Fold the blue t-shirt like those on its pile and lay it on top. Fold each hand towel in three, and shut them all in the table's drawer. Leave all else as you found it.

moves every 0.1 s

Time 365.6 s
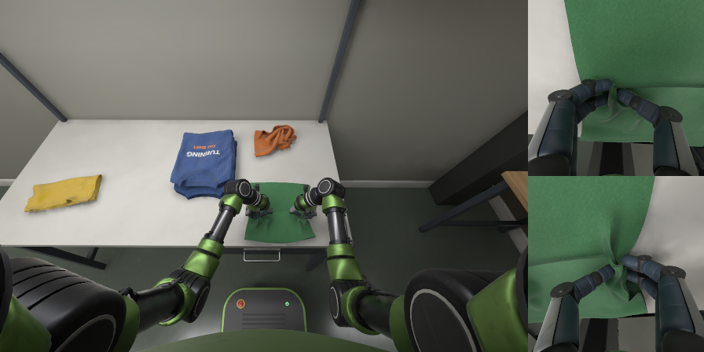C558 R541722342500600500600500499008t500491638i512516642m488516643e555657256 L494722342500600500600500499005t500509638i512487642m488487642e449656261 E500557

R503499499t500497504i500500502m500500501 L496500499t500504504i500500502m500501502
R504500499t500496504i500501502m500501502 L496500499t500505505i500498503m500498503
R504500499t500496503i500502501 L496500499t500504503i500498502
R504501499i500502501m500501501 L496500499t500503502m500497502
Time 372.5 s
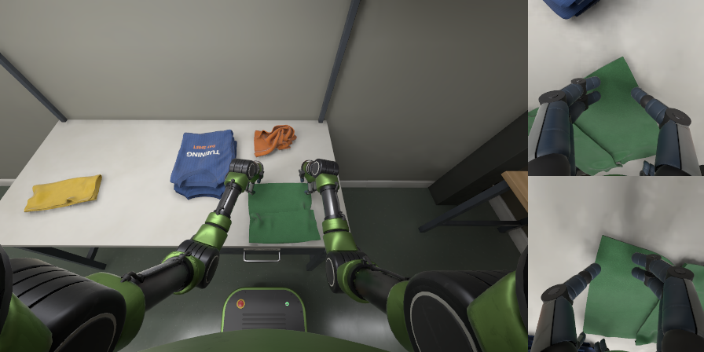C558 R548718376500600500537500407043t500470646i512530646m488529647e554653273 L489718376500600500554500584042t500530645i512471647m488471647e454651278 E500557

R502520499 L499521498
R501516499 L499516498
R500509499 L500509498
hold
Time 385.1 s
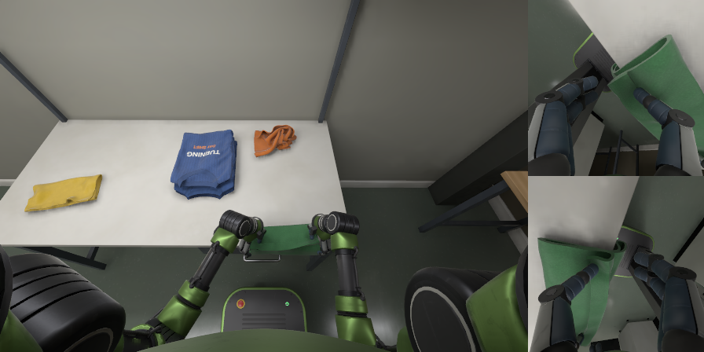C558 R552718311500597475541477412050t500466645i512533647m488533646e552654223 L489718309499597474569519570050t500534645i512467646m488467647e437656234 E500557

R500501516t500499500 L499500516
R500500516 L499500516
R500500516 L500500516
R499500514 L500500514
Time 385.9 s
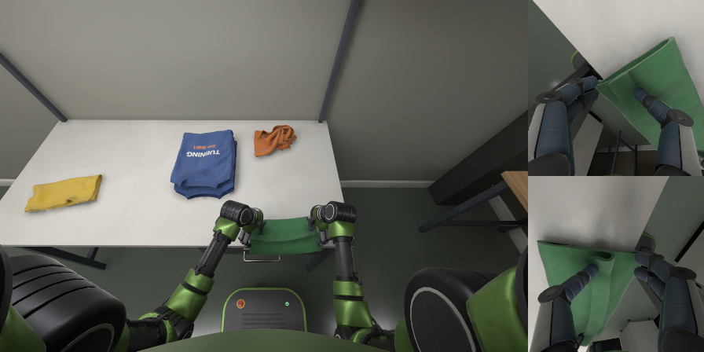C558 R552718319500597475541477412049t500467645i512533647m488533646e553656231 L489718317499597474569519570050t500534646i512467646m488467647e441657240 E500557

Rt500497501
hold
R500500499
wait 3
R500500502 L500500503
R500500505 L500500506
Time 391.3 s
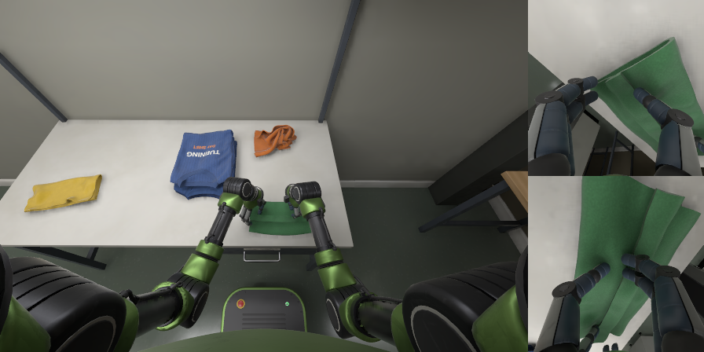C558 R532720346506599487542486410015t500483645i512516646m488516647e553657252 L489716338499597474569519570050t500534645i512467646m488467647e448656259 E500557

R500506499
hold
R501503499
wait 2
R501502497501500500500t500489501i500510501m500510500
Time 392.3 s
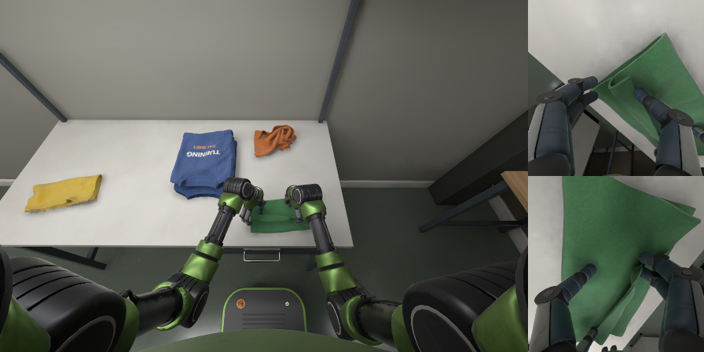C558 R532720345505599490543489410071t500457644i512545646m488545645e553657250 L489716338499597474569519570050t500534645i512467646m488467647e448656259 E500557

R502502495502500501500t500476496i500504500m500510500
R502502496t500495500m500495502
R501501495501500500500t500520503i500488502m500483503
R501501495501500500500t500536501i500481500m500477501
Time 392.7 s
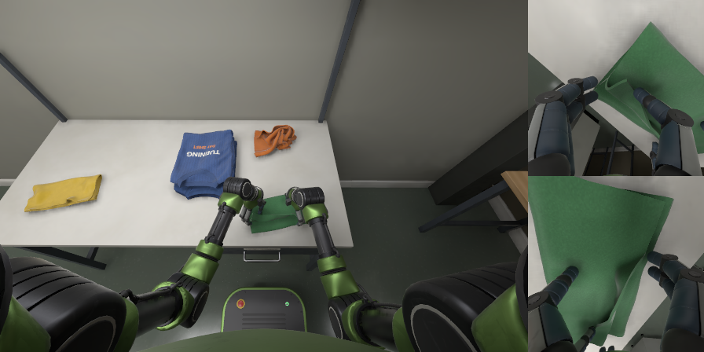C558 R533720344504600493543492410091t500442643i512549646m488550646e554657248 L489716338499597474569519570050t500534645i512467646m488467647e448656259 E500557

R502501494t500510502i500497500m500496500
R502502494t500509500i500492499m500492499
R502501494500500500500t500515498i500485498m500485498
R502501495t500515499i500485499m500485499
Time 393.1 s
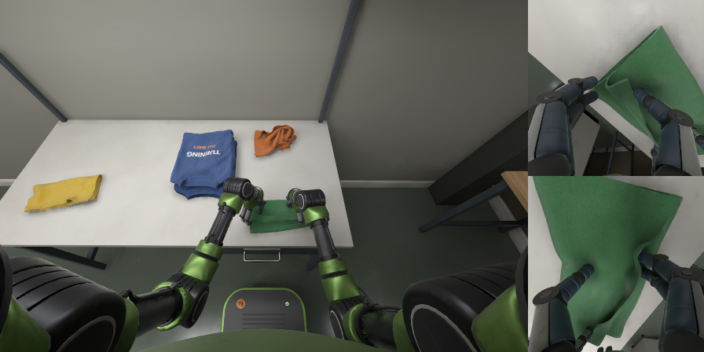C558 R533720343504600494543493410055t500463644i512535646m488535646e554657246 L489716338499597475569519570050t500534645i512467646m488467647e448656259 E500557

R502501495500500500500t500509500i500491500m500492500
R502501495t500504500i500495500m500496500
R502501495501500500500t500502500
R502501495t500501501m500498501
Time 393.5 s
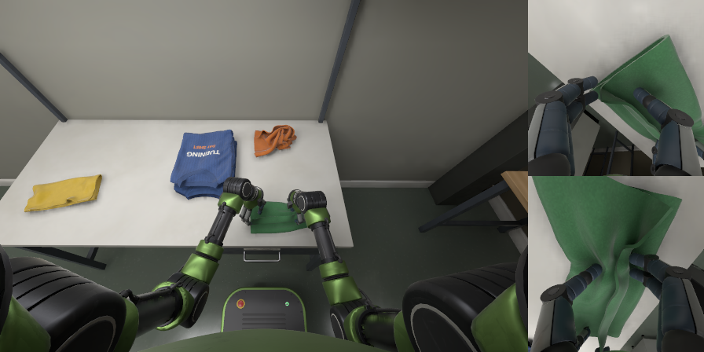C558 R534720342504600494543493410037t500472644i512526646m488526645e554657244 L489716338499597474569519570050t500534645i512467646m488467647e448656259 E500557

R502501495t500500501i500499501m500499501
R502501495500500501500m500500501
R502501494
R502501494
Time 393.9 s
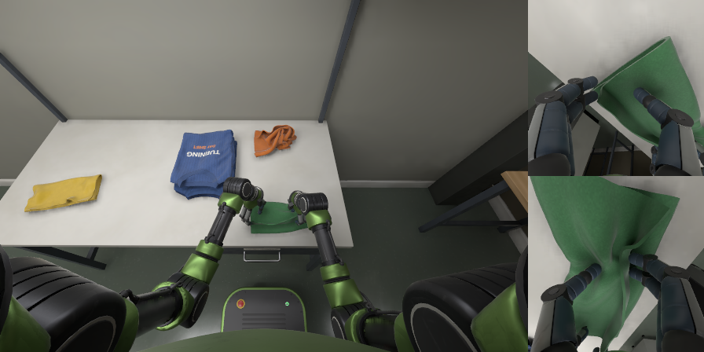C558 R535720341503600495543495410038t500471645i512526646m488526646e555657242 L489716338499597474569519570050t500534645i512467646m488467647e448656259 E500557

R502501494500500500500t500501500
R502501495
R502501495
hold
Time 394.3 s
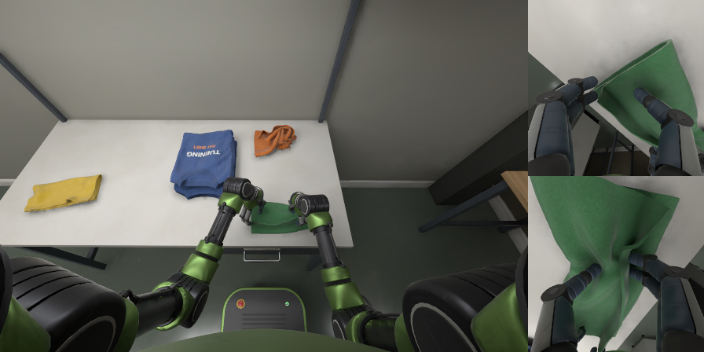C558 R535720339503600496543495410038t500471645i512525647m488526646e555657241 L489716338499597474569519570050t500534645i512467646m488467647e448656259 E500557

hold
hold
R500500498t500500501
hold
hold
R500500498t500501500
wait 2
R500500498
hold
R500499498
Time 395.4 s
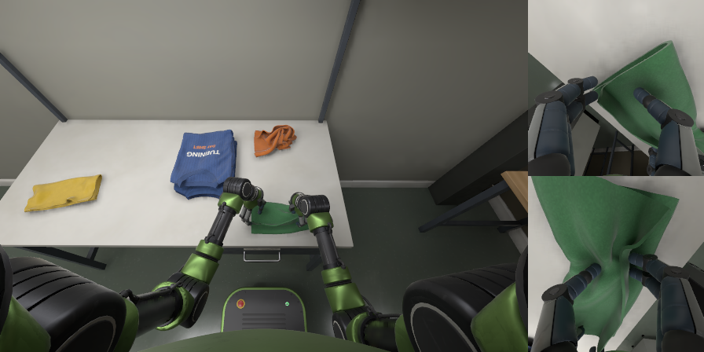C558 R535720339503600496543495410038t500470646i512526647m488526646e555657240 L489716338499597474569519570050t500534645i512467646m488467647e448656259 E500557

hold
R500499499
R500499499
R500498499
R500497499
R500496499
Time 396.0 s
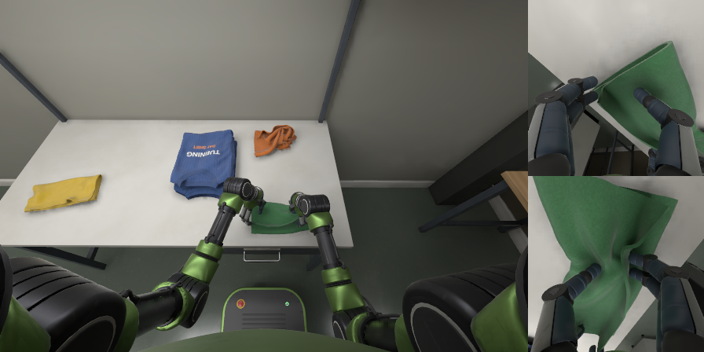C558 R535719339503600495543495410038t500470646i512525647m488526646e555657240 L489716338499597474569519570050t500534645i512467646m488467647e448656259 E500557

R500496499
hold
hold
hold
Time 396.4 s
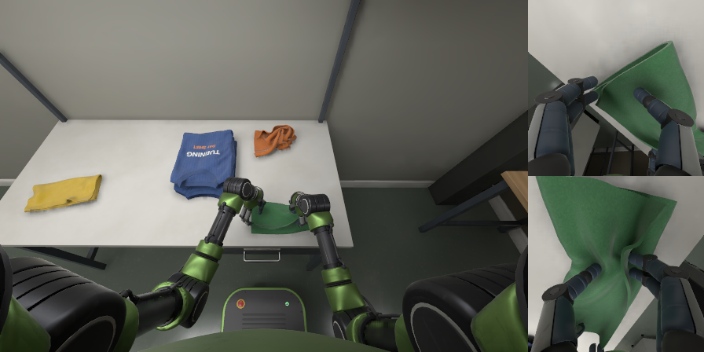C558 R535719339503600495543495410038t500470646i512525647m488526646e555657240 L489716338499597474569519570050t500534645i512467646m488467647e448656259 E500557

hold
hold
hold
hold
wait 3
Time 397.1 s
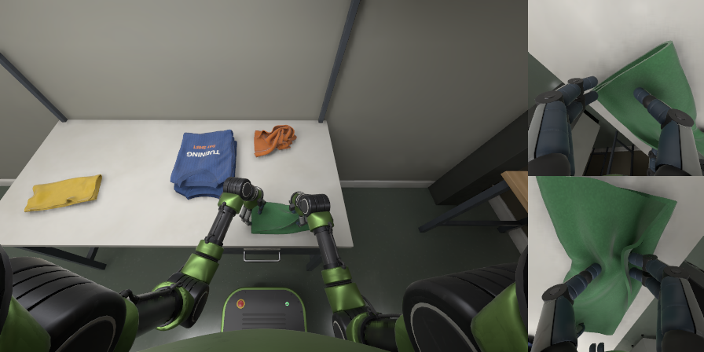C558 R535719339503600495543495410038t500470646i512525647m488526646e555657240 L489716338499597474569519570050t500534645i512467646m488467647e448656259 E500557

R500496498 L500497499
R500493497t500499500i500502500m500502500 L500495499
R501492492t500497500i500506500m500505500 L499492499
R502493488t500496500i500507500m500507500 L498491498
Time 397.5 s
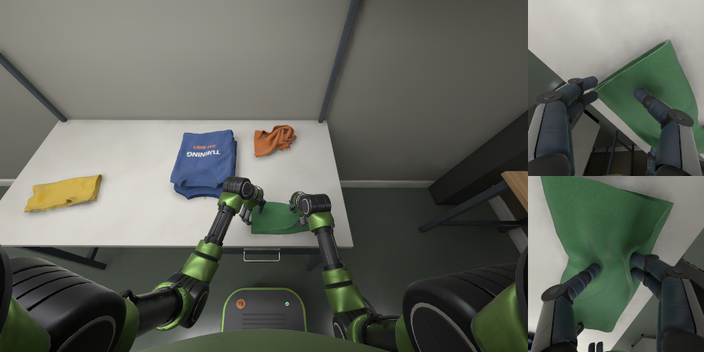C558 R535717337503600495543495410043t500469646i512529647m488529646e555657239 L489715338499597475569519570050t500534645i512467646m488467647e448656259 E500557

R504495483i500506500 L497490497
R505497482t500498500 L496491496
R505498480 L496491497
R505498481501499500500 L496492497
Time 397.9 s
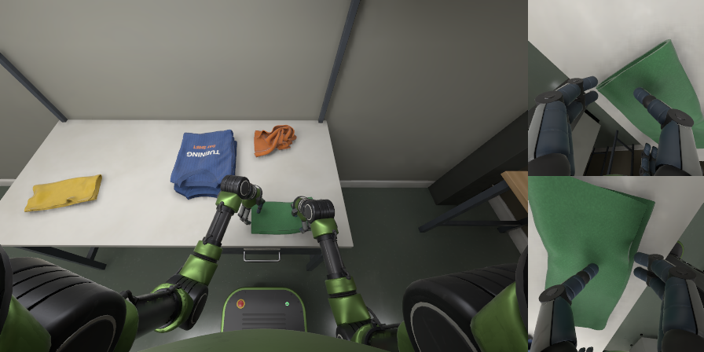C558 R537716332503600496543495410049t500466646i512533647m488533646e556657234 L488712338499597475569519570050t500534645i512467646m488467647e448656258 E500557

R506497481 L496492497502501500500
R507495483501497500500 L495492497504503500500
R509492484501496501500 L494492496507504499500
R509489486501494501500 L494492496509505499500
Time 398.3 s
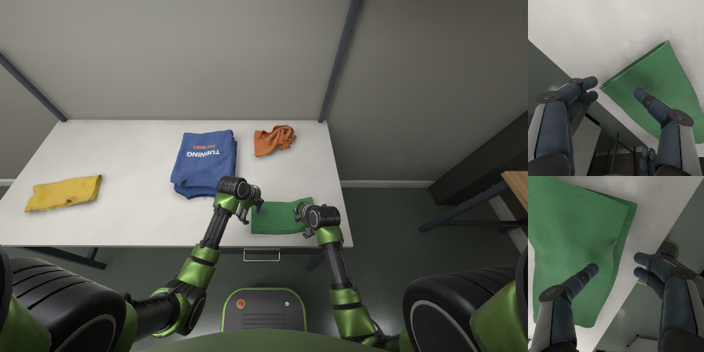C558 R540714326502600497546496411049t500466646i512533647m488533646e556655227 L486709337499598480571515569050t500534645i512467646m488467647e447657255 E500557

R510488487501494501500 L494492496510506499500
R510487488502493501500 L494492496511507499500
R510487488502493501500 L494492496511507499500
R510487489502494501500 L494492496511506499500
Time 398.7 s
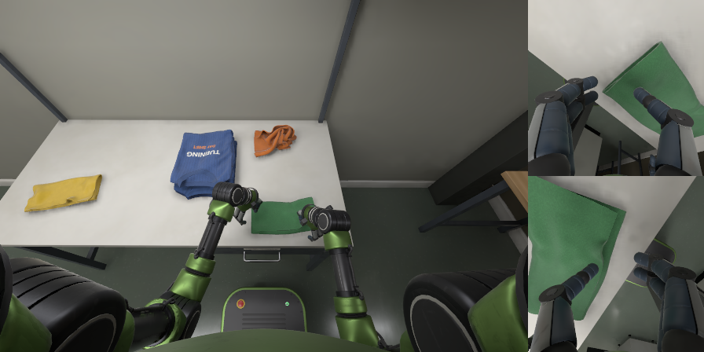C558 R543710322501600499553499415049t500466646i512533647m488533646e555654222 L484707336499600492576506564050t500534645i512467646m488467647e445657248 E500557

R508490490501495501500 L495493497509505499500
R507492493501496500500 L496495497507504500500
R504495495 L497497499504503500500
hold
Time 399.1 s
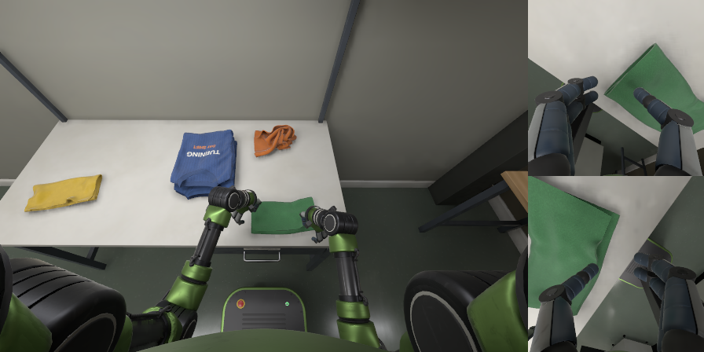C558 R545707320501600500556500417049t500466646i512533647m488533646e554654220 L483705336500600500579500561050t500534645i512467646m488467647e443657244 E500557

hold
hold
hold
R492496502500499500500t500497500i500503500m500503500 L496495501501503501500t500503500i500497500m500497500
R484491506500497500500 L492490505502507502500
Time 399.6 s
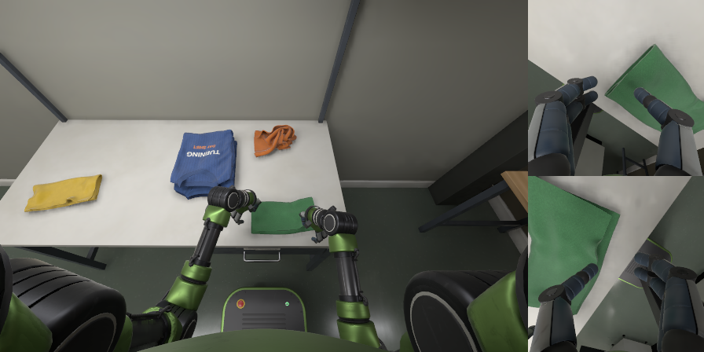C558 R544707321501600500557500418052t500465646i512534647m488534646e554654219 L482705337499600501581500559052t500535645i512466646m488466647e443657244 E500557

R473485511500496500500t500497500 L486483510502512503500
R465480515500495500500 L482478515503516504500
R459477518500494500500 L479475517503519505500
R456477519500494501500 L478474518503520505500
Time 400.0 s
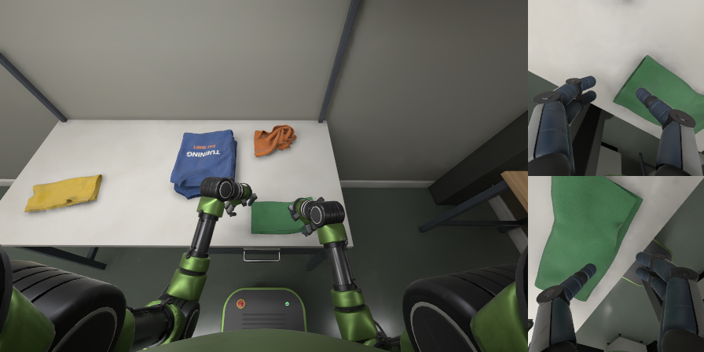C558 R532700326501600500562499421055t500463646i512536647m488535646e557655226 L476697342495600505590503543055t500537645i512464646m488464647e444657248 E500557

R454479520500494501500 L475476520503519505500
R451481521500494501500 L473479523503518505500
R451485522500494500500 L472484525503518505500
R452489522500494500500 L472489527503518505500
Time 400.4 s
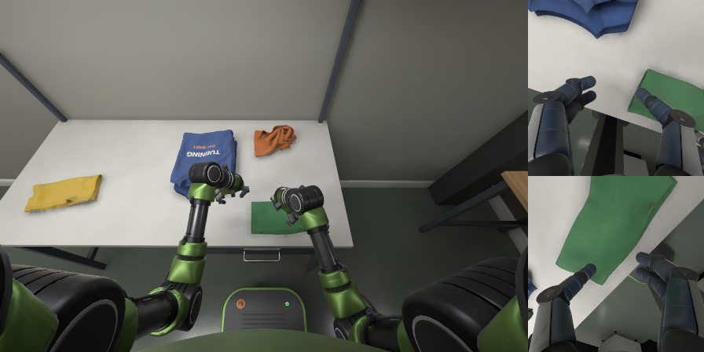C558 R516695334501600500567499426055t500463646i512536647m488535646e556657239 L467691350491599510597507523055t500537645i512464646m488464647e445657256 E500557

R453492522500494500500 L472493528503519505500
R452494522500494501500 L471495530503519505500
R450495523500494501500 L470497531503519505500
R449497524500494501500 L468499532503519505500
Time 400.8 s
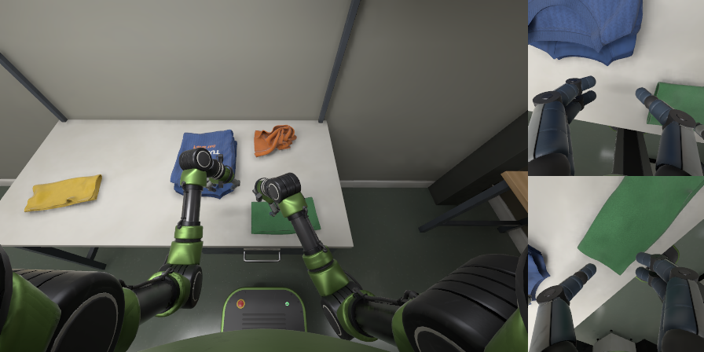C558 R500693341501600500572499431055t500463646i512536647m488535646e551657252 L457690360488598516599512501055t500537645i512464646m488464647e445655266 E500557

R448497525501494501500 L467500533503519506500
R448498525501494501500 L467501534503519506500
R448498525500494501500 L467501534503518505500
R448498525500494500500 L467501534503518505500
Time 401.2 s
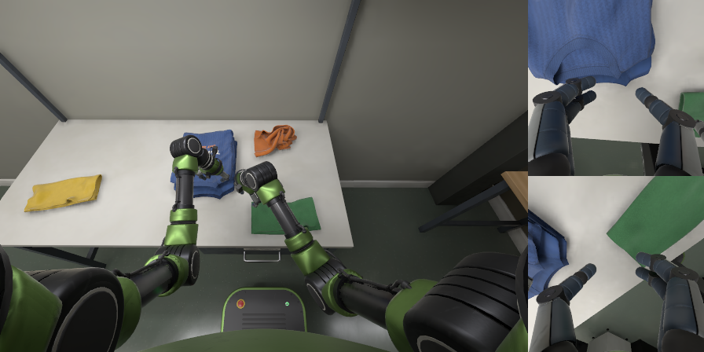C558 R482693350501600500577499436055t500463646i512536647m488535646e542654265 L446690372487597522596518480055t500537645i512464646m488464647e442652277 E500557

R448498525500495500500 L467500534503518505500
R448498525501495501500 L468500534503518505500
R448498525501494501500 L468500534503518505500
R450498524501494501500 L469500533503518505500
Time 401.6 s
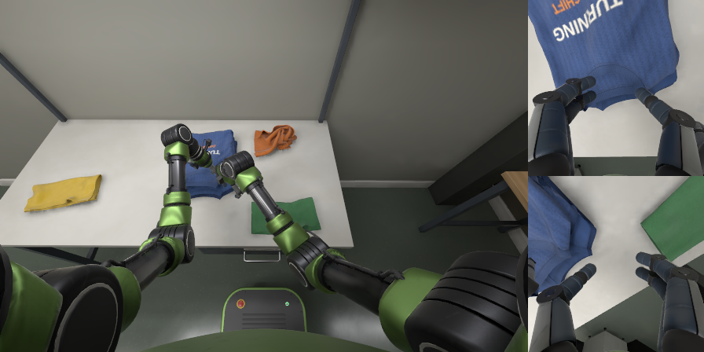C558 R464692359501600500581499441055t500463646i512536647m488535646e531648278 L435691384487595528589524461055t500537645i512464646m488464647e439646289 E500557

R457497520501495501500 L473500528503515504500
R467498516500496501500 L479500521502512503500
R481498509 L488499512502507502500
R492498503
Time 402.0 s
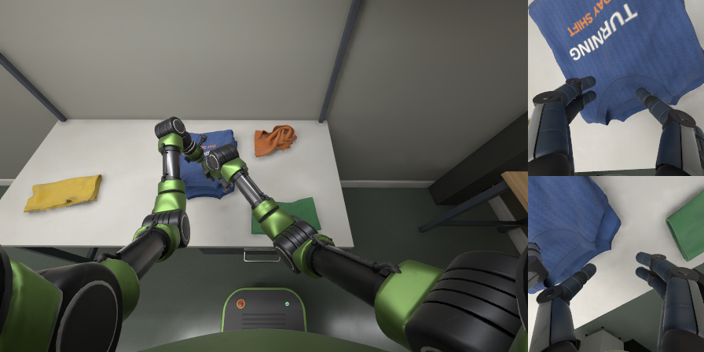C558 R454692364501600500584499445055t500463646i512536647m488535646e522641286 L428691391488594532582528450055t500537645i512464646m488464647e436641297 E500557

hold
hold
R501499499 L501499499
hold
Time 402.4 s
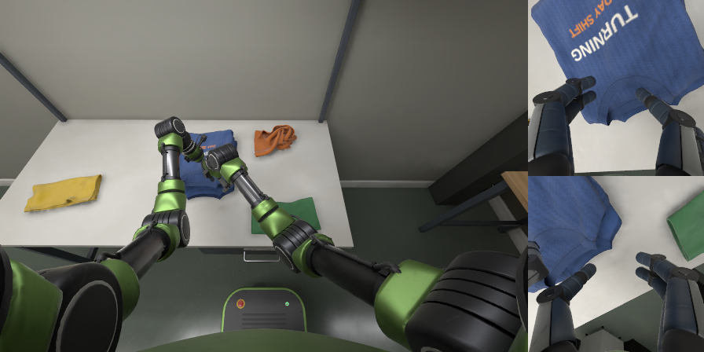C558 R453692365500600500584500445055t500463646i512536647m488535646e521640287 L428691392487594532582528450055t500537645i512464646m488464647e435641297 E500557

B501502498
B503508490
B507517479
B512527467
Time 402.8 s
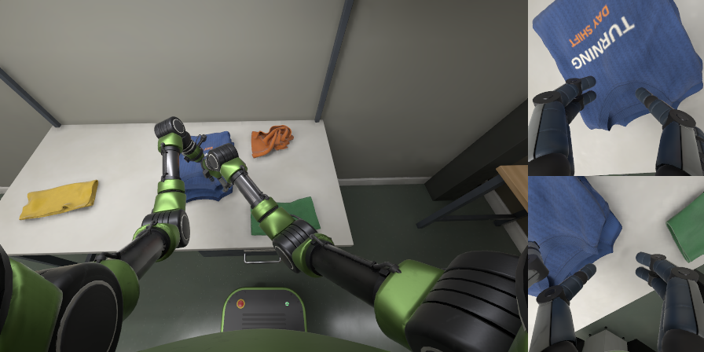C558 R453692365500600500584500445055t500463646i512536647m488535646e520640287 L427691392487594533582529450055t500537645i512464646m488464647e434641297 E500557

B517535457
B521542448
B524548441
B526553434
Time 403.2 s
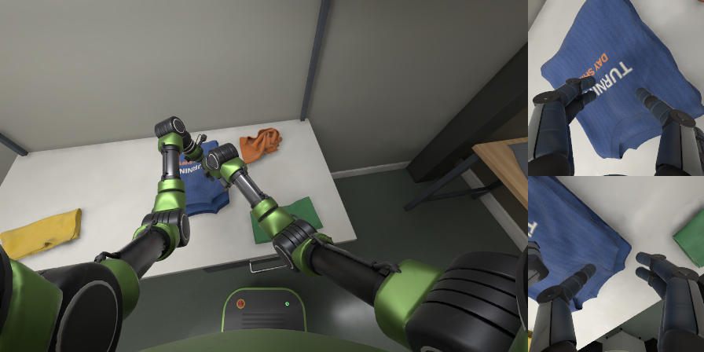C558 R453692365500600500584500445055t500463646i512536647m488535646e521640287 L428691392487594532582528450055t500537645i512464646m488464647e435641298 E500557

B528557428
B530559425
B531560424
B531560424
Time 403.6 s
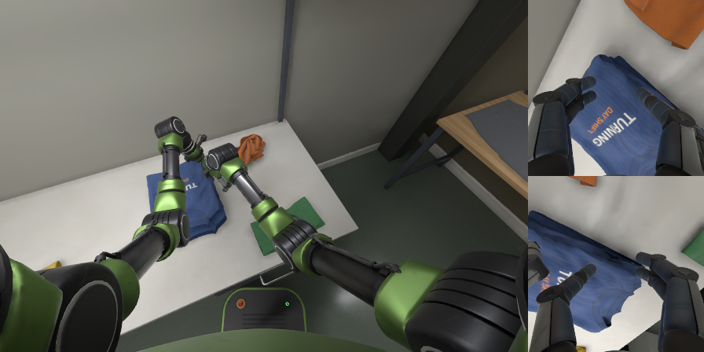C558 R453692365500600500584500445055t500463646i512536647m488535646e522640288 L428691392487594533582528450055t500537645i512464646m488464647e436641298 E500557

B530559426
B528556430
B525551436
B522545443
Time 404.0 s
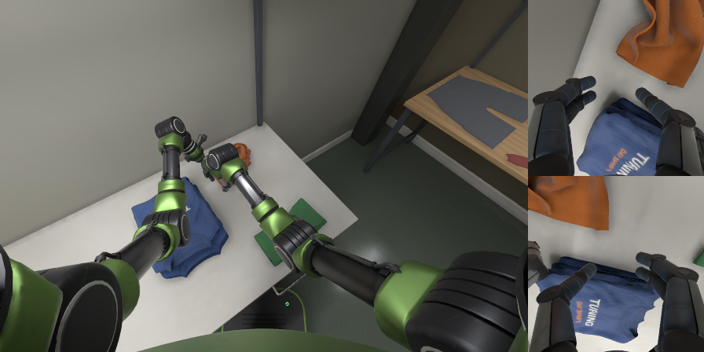C558 R454692364500600500584499445055t500463646i512536647m488535646e524640286 L429691392488594532582528450055t500537645i512464646m488464647e438641294 E500557

B519539451
B515532460
B511523470
B506514482
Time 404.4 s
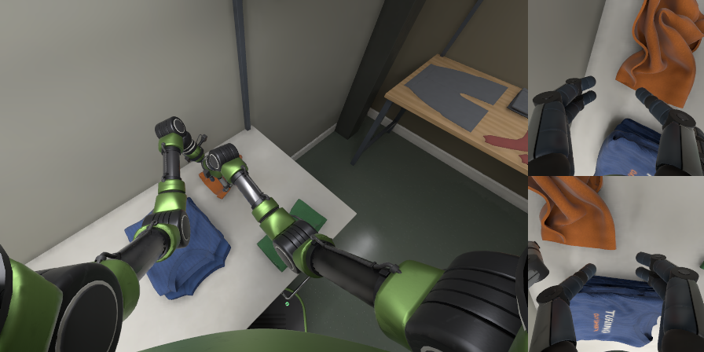C558 R454692364500600500584499445055t500463646i512536647m488535646e523641286 L429691391488594532582528450055t500537645i512464646m488464647e437641295 E500557

B502506493
R502498498501500500500
hold
R501499499
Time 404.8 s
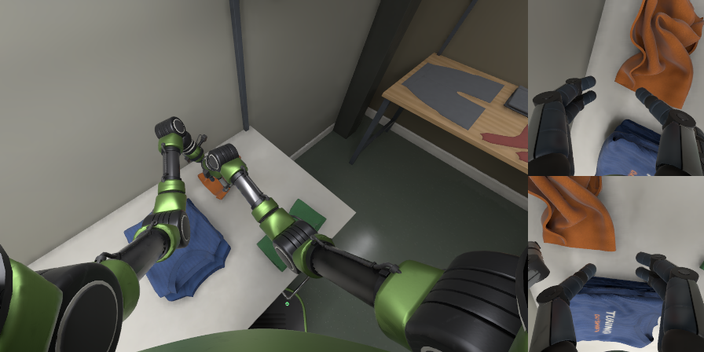C558 R453692365500600500584500445055t500463646i512536647m488535646e521641287 L428691392487594533582529450055t500537645i512464646m488464647e435641297 E500557

hold
hold
hold
hold
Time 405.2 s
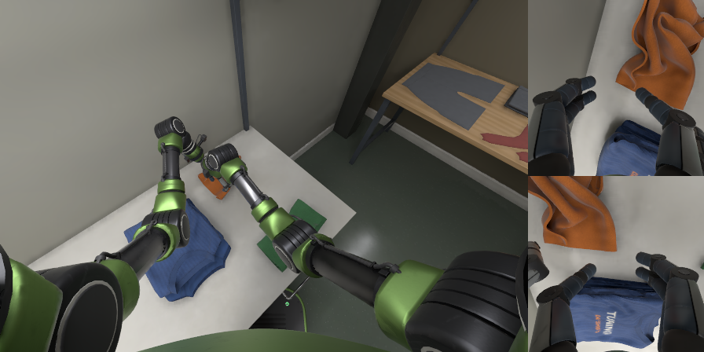C558 R454692365501600500584500445055t500463646i512536647m488535646e522640286 L428691392488594532582528450055t500537645i512464646m488464647e436641297 E500557

hold
R501503499t500505500i500495500m500495500 L502502498499501501500t500495500i500505500m500505500
R500509499501500501500t500512500i500488500m500488500 L502508498498502503500i500503500m500503500
R500516500501501502500t500512500i500488500m500488500 L503515497497504505500t500492499i500506500m500507499
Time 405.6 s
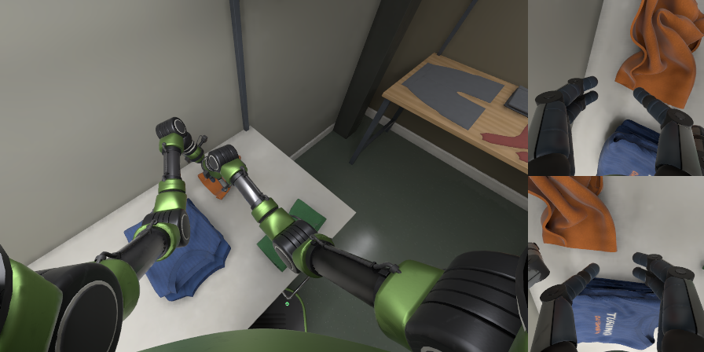C558 R453694365500600501584500445041t500470646i512529647m488528646e521640287 L428693392486594531581529448048t500533645i512467647m488467647e435641298 E500557

R500521500502501503500t500504499i500497500m500497500 L505519496496505507500t500497500i500503500m500504500
R500524500502502504500t500513496i500490498m500490498 L506522495495505507500t500495500i500505500m500505500
R500525500502501504500t500504499i500497499m500498499 L506523494495506508500i500505500m500505500
R499525500502501504500t500512497i500491498m500491498 L505523494495506508500i500505500
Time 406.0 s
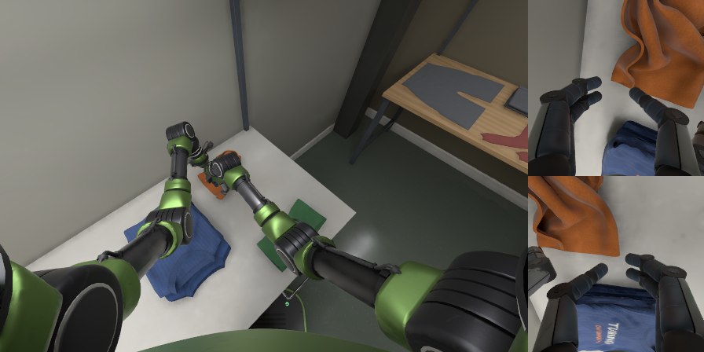C558 R453702365496600503583505444024t500480644i512521646m488521645e523642285 L429701390480594527574532442037t500527645i512473647m488473647e437640299 E500557

R499525500502501504500t500496502i500502501m500502501 L505523494495506508500t500491497i500507498m500508498
R499525500502501503500t500504499i500496499m500496499 L504523496496504506500t500499500i500502500m500501500
R500526500502501502500t500494502i500503501m500503501 L503523497497503504500
R500525499m500502501 L502523498
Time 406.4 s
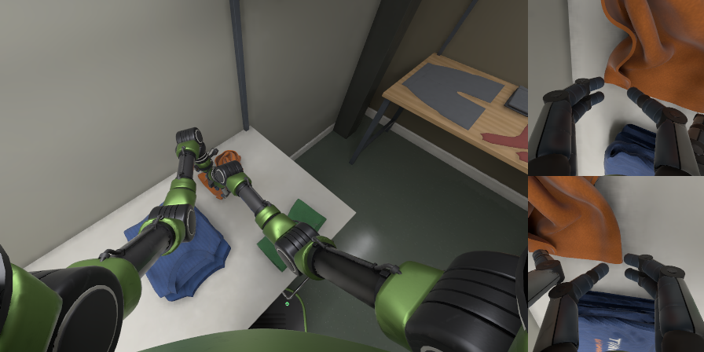C558 R452711366493600505582508443023t500480644i512520646m488520645e523642285 L430709389475594524569534436032t500525645i512475646m488476646e439639301 E500557

R500525499 L501523498
R500520499 L501519499
R501517499 L501515499
R501514500 L500512500
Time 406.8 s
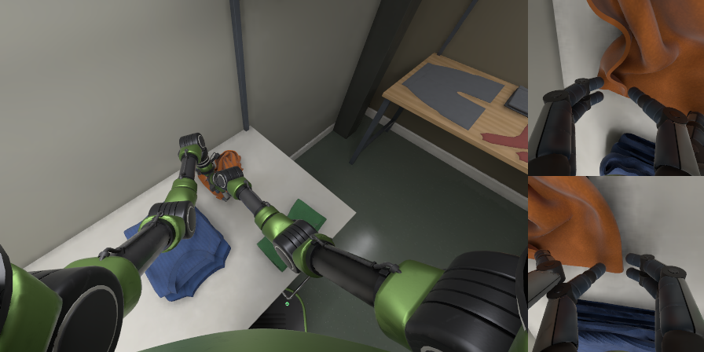C558 R452718366493600505582509443028t500477645i512522646m488522646e522640287 L430716389475594524569534436033t500526645i512475646m488475646e440637302 E500557

R501514500 L500511499
R500512500 L500510499
R500509499 L501508499
L501504499
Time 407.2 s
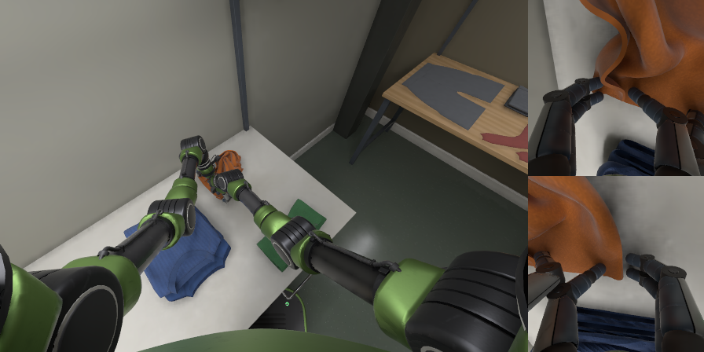C558 R452722366493600505582509443027t500477645i512522646m488522646e520639288 L430720389475594524569534436033t500526645i512475646m488475646e439636304 E500557

L501501499
hold
Rt500499501
hold
Lt500501501
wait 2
L501499499
L502499499
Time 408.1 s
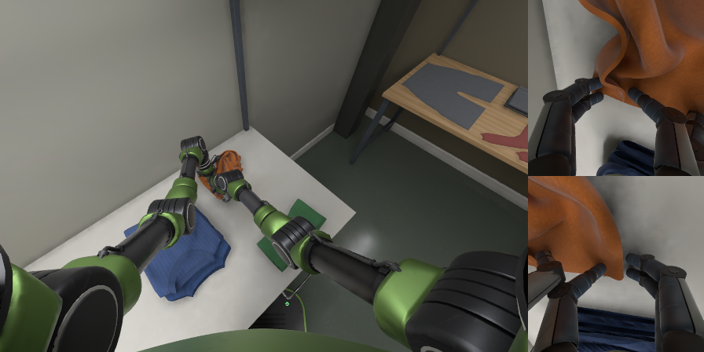C558 R451722366493600506582509443027t500478645i512522646m488522646e520639289 L430720389475594524569534436033t500526646i512475646m488475646e439636304 E500557

Rt500498500 Lt500502500
Rt500498501
hold
Rt500498501
Rt500497501
Rt500505500i500496500m500496500 L500499499t500495500i500505500m500505500
R502502498 L500499500
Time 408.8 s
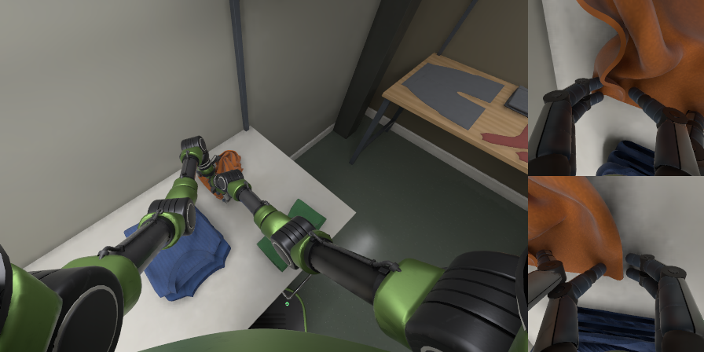C558 R451722366493600506582509443026t500478646i512521646m488521646e520639289 L430720389475594524569534436032t500525646i512476646m488476647e439636304 E500557

Rt500505500i500496500m500495500 L499499500t500495500i500505500m500505500
R503502497t500505500i500496500m500496500 L499499501t500495500i500505500m500505500
R504502496t500505500i500496500m500496500 Lt500495500i500505500m500505500
Rt500505500i500496500m500495500 L499499501t500495500i500505500m500505500
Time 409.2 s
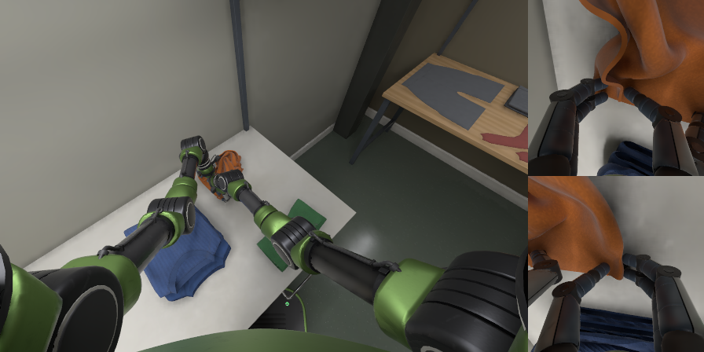C558 R452722366492600506582510443015t500483646i512516646m488516646e520639288 L430720390475594524569534436019t500519646i512482647m488483647e439636305 E500557

Rt500505500i500496500m500495500 Lt500495500i500505500m500505500
R504502497t500501500i500496500m500495500 L499499500t500495500i500505500m500505500
R504503497i500496500m500495500 L500499500t500495500i500505500m500505500
R504503497i500495500m500494500 L500499500t500495500i500505500m500505500
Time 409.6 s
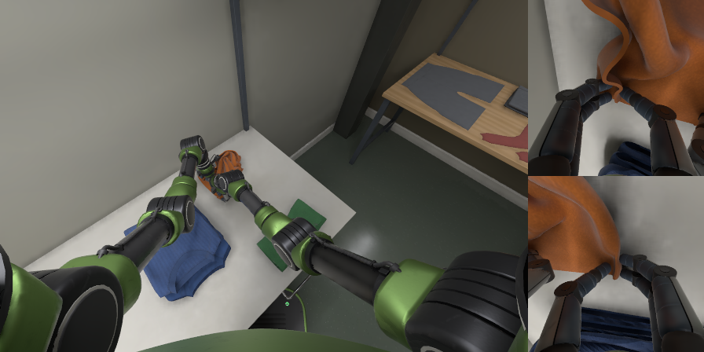C558 R452722366492600506582509443011t500484646i512512647m488511647e521639288 L429720390475594524569534436007t500513646i512488647m488488647e439635306 E500557

R504503497i500495500m500494500 L500499500t500495500i500505500m500505500
Ri500495500m500493499 L499499500t500495500i500505500m500505500
R504503497i500494500m500493499 L499499501t500495500i500505500m500505500
Ri500494500m500492499 Lt500494500i500506500m500506500
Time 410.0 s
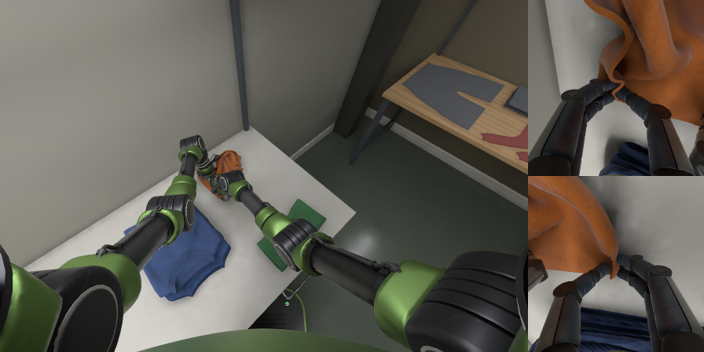C558 R452722366492600506582510443008t500483646i512509647m488507648e521640288 L429720391475594524569534436000t500509646i512492647m488492647e439634307 E500557

R503503497t500502499i500493499 Lt500495499i500507499m500507499
R503503497i500492499 L500499500t500492496i500507497m500507497
Rt500513495i500490495m500490495 Lt500480489i500516492m500516492
Rt500524489i500483490m500483490 Lt500471482i500523487m500523487
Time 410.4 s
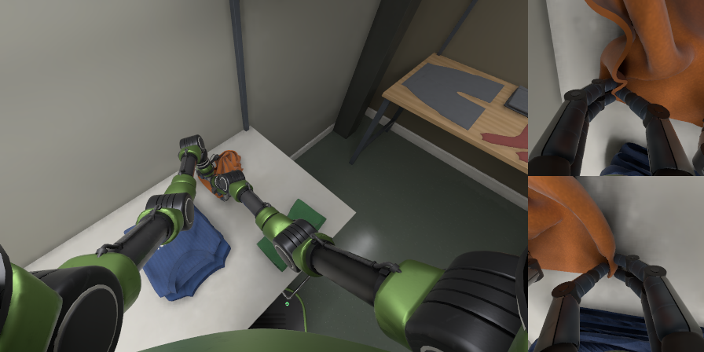C558 R453722366492600506582510443004t500482646i512504648m488502647e521640287 L429720391475594524569534436000t500507646i512494648m488495648e438634307 E500557

Rt500531483i500478486m500478486 Lt500468480i500525486m500525486
Ri500480488
Rt500528485m500480488
hold
hold
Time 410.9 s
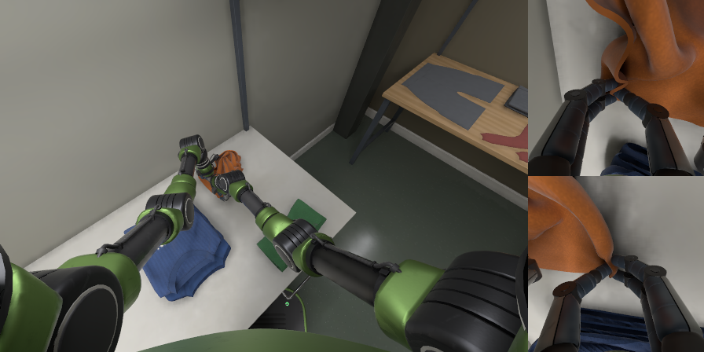C558 R453722366492600506582509443000t500486644i512502645m488500646e521640287 L429720391475594524569534436000t500506646i512495647m488496647e438634307 E500557

R505495497500499500500 L501493499501497499500
R508487498 L501487500502494498500
R513476500501498500500 L502479501504490496500
R517466503502497500500 L504472501505488495500
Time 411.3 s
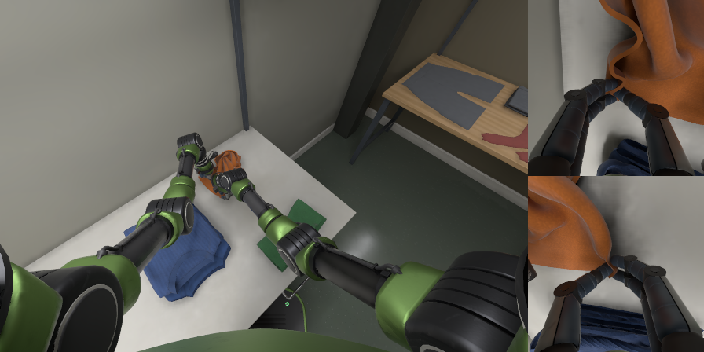C558 R455717365492600506582510444000t500487644i512501645m488500646e524642285 L429716391476594524574534442000t500505646i512495647m488496647e438636304 E500557

R520461504502496500500 L506467501505487494500t500471481
R522460505502497500500 L508465502505488494500
R523461507502497500500 L508464503505488495500
R524462508502497500500 L508464503505488495500
